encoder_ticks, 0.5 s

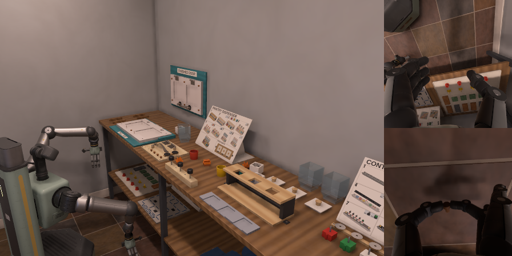R joints 69 40 -122 86 -45 -13 -114, 442 -278 38, -1 -1 -100, -34 -94 1, 9, tips 0 -17 129, 23 91 138, 0 10 130, -23 83 143. L joints 140 18 -133 82 -75 50 13, 576 191 602, -1 0 -100, 63 77 -1, 76, tips 0 48 145, 23 -46 147, 0 -46 146, -23 -46 147. Torso joints 153. Base. Camera -740 -1662 1619, 78 54 -32, 57 -82 0
2838,2498,661,3025,1541,1901,748,9,0,-17,129,23,91,138,0,10,130,-23,83,143,3638,2255,530,2984,1191,2612,2190,76,0,48,145,23,-46,147,0,-46,146,-23,-46,147,153,0,0,2048

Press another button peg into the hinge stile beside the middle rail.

2866,2544,649,3144,1536,1851,789,0,0,-14,127,23,91,139,0,5,128,-23,82,143,3638,2255,530,2983,1191,2612,2190,76,0,48,144,23,-46,147,0,-46,146,-23,-46,147,153,0,0,2048
